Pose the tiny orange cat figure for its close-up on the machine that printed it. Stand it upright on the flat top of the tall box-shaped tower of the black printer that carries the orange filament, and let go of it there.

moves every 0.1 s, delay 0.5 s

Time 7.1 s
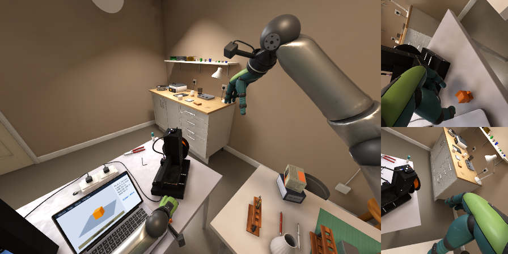C529 R542536359500600500482500598096t515488623i521606624m504606625r487607622l472604602e603540301 L474666334468592522449503414027t515483624i516424625m506457575r490460566l479461559e413634248

hold
hold
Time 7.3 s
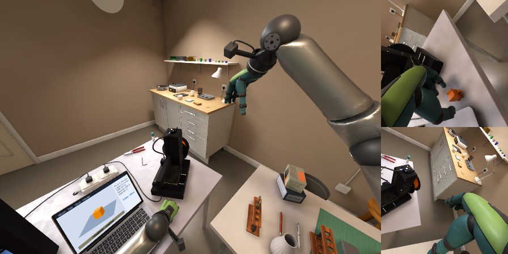C529 R542536359500600500482500598096t515488623i521606624m504606625r487607622l472604602e603540301 L475670332470594519448501414027t515483624i516424625m506457575r490460566l479461559e413635246

Lt500494500i500504500
Lt500489500i500510500
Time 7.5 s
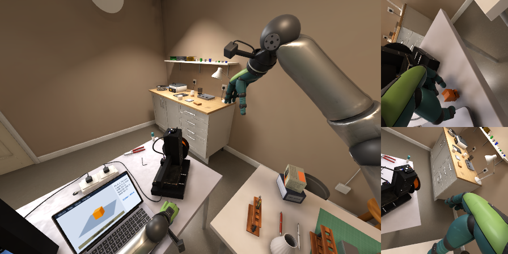C529 R542536359500600500482500598096t515488623i521606624m504606625r487607622l472604602e603540301 L475673332470594518448500415027t515483624i516424625m506457575r490460566l479461559e413635246

Lt500489500i500511500
Lt500490500i500510500
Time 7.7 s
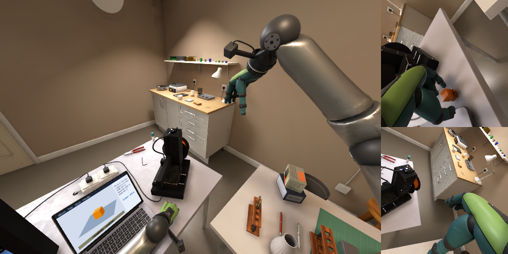C529 R542536359500600500482500598096t515488623i521606624m504606625r487607622l472604602e603540301 L475673332470594518448500415027t515483624i516424625m506457575r490460566l479461559e413635245

Lt500491500i500510500
Lt500498500i500502500m500500499r500500499
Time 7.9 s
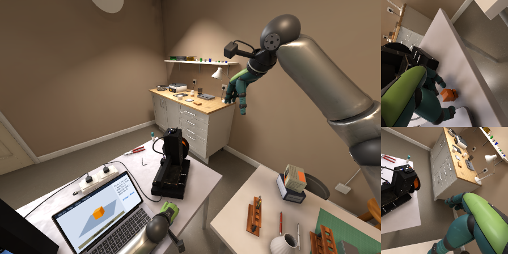C529 R542536359500600500482500598096t515488623i521606624m504606625r487607622l472604602e603540301 L475673332470594518448500415027t515483624i516424625m506457575r490460566l479461559e413635245

Lt501494498i501506498m500500497r500500497l500500498
Lt501490496i502510496
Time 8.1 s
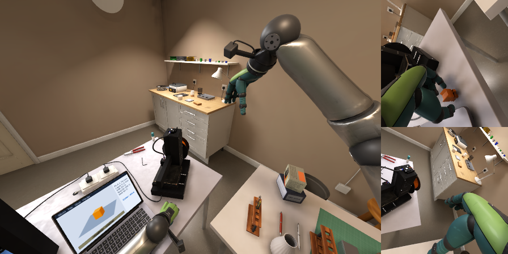C529 R542536359500600500482500598096t515488623i521606624m504606625r487607622l472604602e603540301 L475673332470594518448500415023t515480624i516426625m506457575r490460566l479461559e413635245

L500496499m500500497r500500497l501500497
L500488496t501489497i501511497m500500497r500500497
